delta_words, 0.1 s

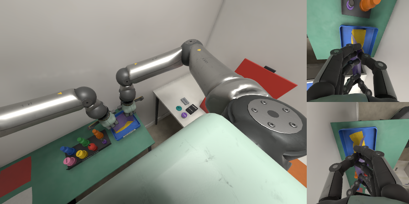R -160 612 353, -19 97 14, 56 22 -80, 0, tips 0 -7 145, 23 -1 145, 0 8 149, -23 -4 145. L -249 615 284, -7 97 22, -59 -22 78, 0, tips 0 7 145, 23 -1 145, 0 -9 148, -23 0 145. Base. Camera 808, 0 82 57, 100 0 0

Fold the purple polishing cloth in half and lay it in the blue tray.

R right 8 near 12 tipaway 0 open 1t500510496i500500500m500489496r500500500 L right 8 near 12 tipnear 1 tipright 1t500491496i500500500m500510496r500499500 B500500500
